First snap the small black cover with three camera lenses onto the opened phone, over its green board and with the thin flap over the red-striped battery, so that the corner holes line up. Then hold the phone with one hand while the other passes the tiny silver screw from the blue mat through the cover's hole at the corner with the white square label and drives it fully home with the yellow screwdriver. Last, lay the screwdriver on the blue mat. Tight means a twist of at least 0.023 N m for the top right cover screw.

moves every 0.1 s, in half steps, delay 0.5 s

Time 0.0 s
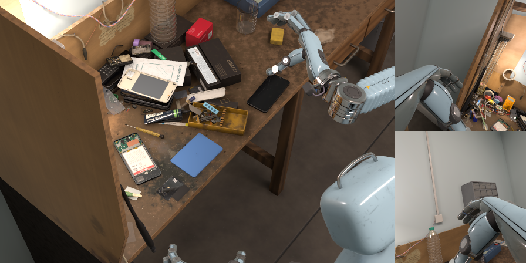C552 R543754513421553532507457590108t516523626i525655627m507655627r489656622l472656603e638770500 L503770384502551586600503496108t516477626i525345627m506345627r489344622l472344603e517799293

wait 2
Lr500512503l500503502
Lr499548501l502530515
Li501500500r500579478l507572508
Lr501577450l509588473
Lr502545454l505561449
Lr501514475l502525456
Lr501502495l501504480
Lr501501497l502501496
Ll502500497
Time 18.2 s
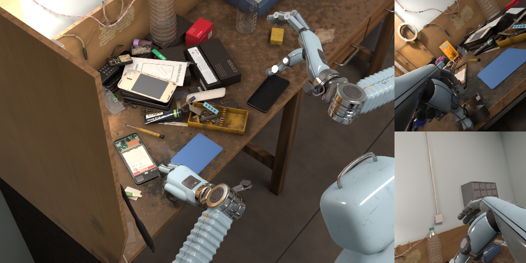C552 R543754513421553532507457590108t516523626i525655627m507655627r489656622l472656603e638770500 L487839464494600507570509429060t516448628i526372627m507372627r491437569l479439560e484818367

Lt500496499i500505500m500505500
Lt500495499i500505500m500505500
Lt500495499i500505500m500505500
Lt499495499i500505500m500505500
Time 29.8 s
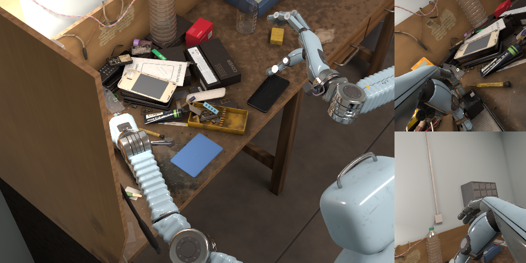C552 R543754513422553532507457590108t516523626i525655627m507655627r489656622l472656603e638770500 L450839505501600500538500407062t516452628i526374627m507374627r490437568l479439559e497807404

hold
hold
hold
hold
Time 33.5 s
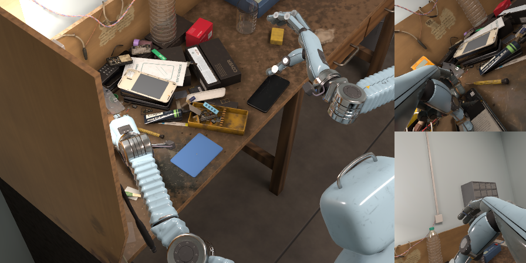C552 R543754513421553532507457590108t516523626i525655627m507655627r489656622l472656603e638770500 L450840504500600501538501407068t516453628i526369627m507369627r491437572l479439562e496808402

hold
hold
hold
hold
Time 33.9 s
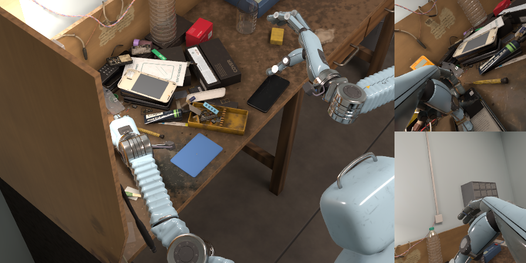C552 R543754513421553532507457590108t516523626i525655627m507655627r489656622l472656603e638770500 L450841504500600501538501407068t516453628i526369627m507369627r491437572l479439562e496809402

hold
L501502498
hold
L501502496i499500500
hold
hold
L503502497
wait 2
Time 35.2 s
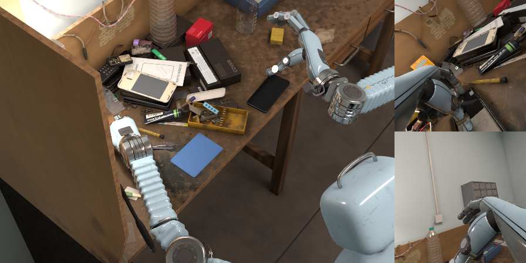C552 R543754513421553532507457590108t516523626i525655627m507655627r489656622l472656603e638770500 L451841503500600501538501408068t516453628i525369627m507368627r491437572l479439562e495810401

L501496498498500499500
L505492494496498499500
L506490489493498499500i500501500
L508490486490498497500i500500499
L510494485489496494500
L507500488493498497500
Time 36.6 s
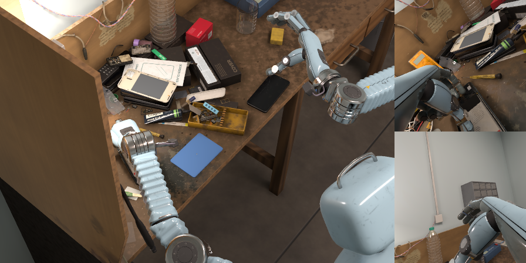C552 R543754513421553532507457590108t516523626i525655627m507655627r489656622l472656603e638770500 L453840499503600492540491409068t516453628i526369627m507369627r491437572l479439562e495807401

L501508498
L500512500i499501501
L500514500
L500518497
L500520497
hold
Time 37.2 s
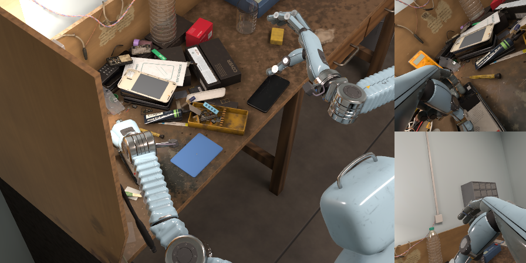C552 R543754513421553532507457590108t516523626i525655627m507655627r489656622l472656603e638770500 L453840499503600492540492409068t516453628i526368627m507369627r491437572l479439562e494807401

L500518497i500499501
hold
hold
L498516496i501499501m501499501e502492504
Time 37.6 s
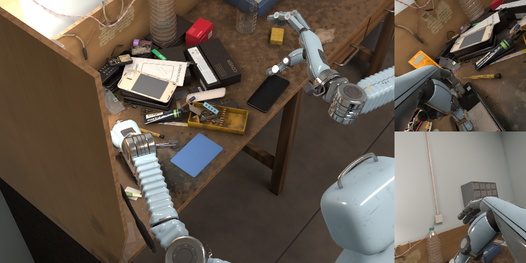C552 R544754513421553532507457590108t516523626i525655627m507655627r489656622l472656603e638770500 L453841499503600494540493409068t516453628i525369627m507369627r491437572l479439562e494808400

L498512496e502490504
L500506497
L500498497
L501490498
L501480498
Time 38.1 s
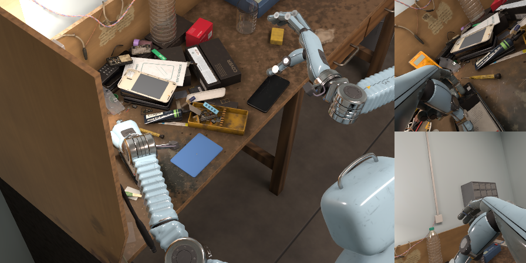C552 R544754513421553532507457590108t516523626i525655627m507655627r489656622l472656603e638770500 L453841499503600494540494409068t516453628i525369627m507369627r491437572l479439562e494808400

L502476501
L500482500
Li499501499m499501499
hold
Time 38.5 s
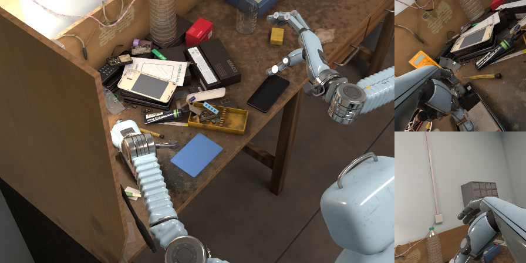C552 R543754513421553532507457590108t516523626i525655627m507655627r489656622l472656603e638770500 L453840499503600493540492409069t516453628i526368628m508368628r491437572l479439562e494807400

L501498498
hold
L500498500
R500506500e488520511 L500496500e497502500
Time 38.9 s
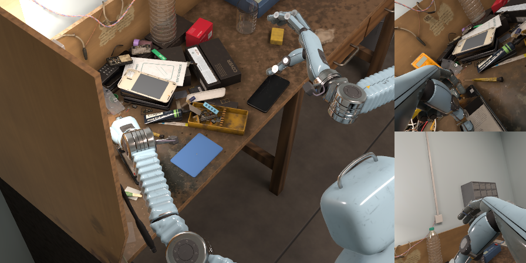C552 R543754513421553532507457590108t516523626i525655627m507655627r489656622l472656603e638769500 L453837499503600492540491409069t516453628i526368628m508368628r491437572l479439562e495804401

R499518502e475546521 Le491508498
R496528505e466560527 L500498500e487514497
R496530502e460568527 Le484518497
R500532500500500500500e455574528 L501496498e483522499
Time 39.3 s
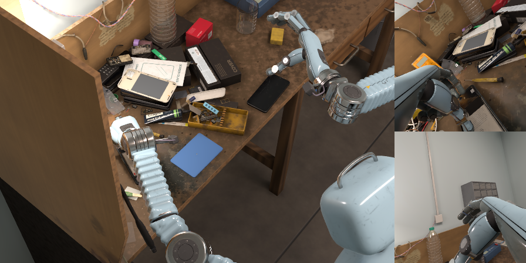C552 R543754513421553532507457590108t516523626i525655627m507655627r489656622l472656603e638769500 L453836499503600492540491409068t516453628i525369627m507369627r491437572l479439562e495804401

R500534500e449576528 Le484524500
R501530498e446574526 L500498500e486520502
R503522497e443568521 L498500499e488516503
R503516497e452550515 L501502498e492512504
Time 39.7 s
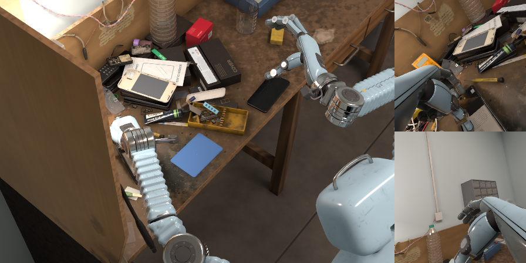C552 R543758513422553531507457590108t516523626i525655627m507655627r489656622l472656603e634778503 L453836499503600492540491409068t516453628i525369627m507369627r491437572l479439562e493806401

R504506495e477522507 L501500498e496506502
hold
hold
hold
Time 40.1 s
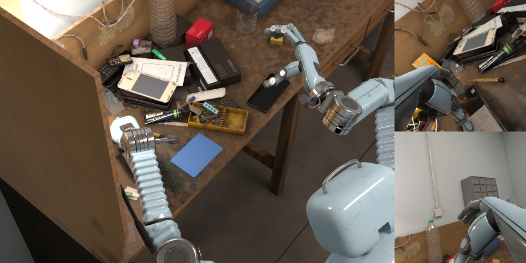C552 R543766513422554531507457590108t516523626i525655627m507655627r489656622l472656603e624794509 L453836499503600492540492409068t516453628i525369627m507369627r491437572l479439562e489811401

Rt507504501i500497500m500493501r500495501l498502498
Rt505507502i501489503m500489502r500490503l496502498
Rt502507502i504489504m501489502r499490503l493502498
Rt499507502i504489504m502489502r498489503l496495504
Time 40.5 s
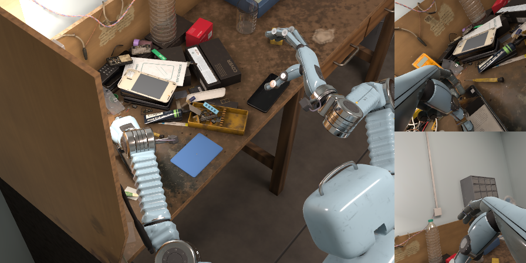C552 R543767513422553531507457590108t516523626i525655627m507655627r489656622l472656603e618801511 L453836499503600492540491409068t516453628i525369627m507369627r491437572l479439562e488812401

R501498498t499506501i503489502m500489501r496489503l497491507
Ri501489502m498489501r496489502l497491507
Rt500504501i500489502m497490501r497489502l498491506
Rt500505501i499489501m498490500r499489501l498490506
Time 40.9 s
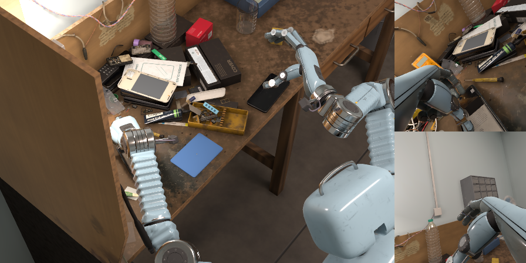C552 R543767513422553532507457590104t521527628i525649629m506647629r489649624l470655604e618801511 L453836499503600492540491409068t516453628i525369627m507369627r491437572l479439562e488812401

Rt500506501i499489501m499490500r500489501l498490505
Rt500502499i498489500m500490499r501490500l499490505
Rt500502500i498490500m500490499r501490500l499490504
Rt500502500i498490500m500490499r501490500l500490504
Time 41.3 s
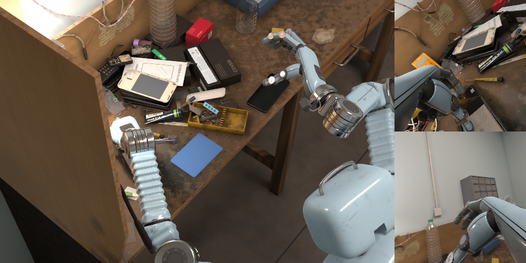C552 R543767513422553531507457590085t520533629i529635632m506634630r484636627l466644613e618801511 L453837499503600492540491409068t516453628i525369627m507369627r491437572l479439562e488812401

R500500500t500504499i499491499m500490498r501490499l501490503 L501496498
R496506499503496497500t500502499i499493499m500490498r501490499l502490503e516500500 L504490495503498505500
R490514497505488494500t500503499i499495498m500490497r501490499l503491502e530504498 L510482490507496511500
R481522495506482489500t501506499i499496498m500491497r501490498l504491502e538510500 L517476483512496517500
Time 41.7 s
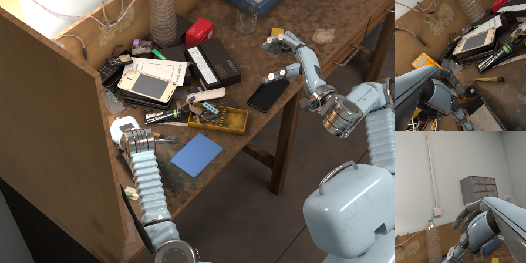C552 R543767513422553531507457590067t520538630i528621633m505622630r484623628l464632619e618801511 L453837499503600492540491409068t516453628i525369627m507369627r491437572l479439562e488812401

R473530496508476483500i500497498m500491497r501490498l504491501 L519476479514494524500
R469532493508472481500t501506499i500497498m500491496r501491497l504491501 L522480476517494527500
R472532493508470481500t501508500i500497498m500491496r501491497l504491501 L523486478519494528500
R469532493509470482500t501509500i500497498m500492496r501491497l504491500 L520496478519494528500
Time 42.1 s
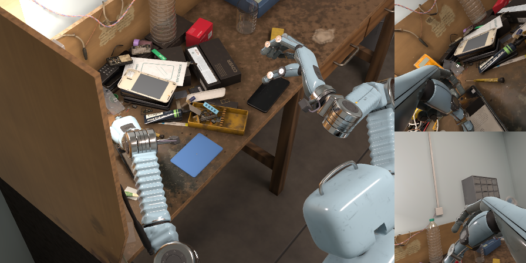C552 R542768513422554530504456590053t520541629i526611632m505609628r486610627l465619624e619801511 L453835498500600494541494409068t516453628i525369627m507369627r491437572l479439562e488812400

R469532493509472482500t501510500i500497498m500492496r501491497l503491500 L521500481517494527500
R469532493509472482500t501509500m500492496r501491496l503491500 L521500481517494527500
R469534493509470482500t500503498m500492495r501492496l503491499 L521500481516492528500
R468534492509470482500t500502500m501493495r501492496l504491499 L521500481516492528500
